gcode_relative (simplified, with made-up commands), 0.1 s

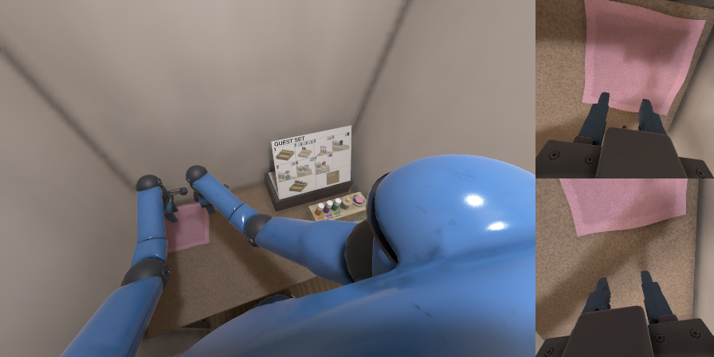R 609 -25 167, 0 0 -100, 97 -24 0, 44. L 648 135 165, 0 0 -100, 97 -24 0, 42. Base. Camera 98 -34 911, 55 -31 -78, -49 -87 0

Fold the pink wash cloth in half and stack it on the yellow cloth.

M100 (base) 5.8 9.9 0.4
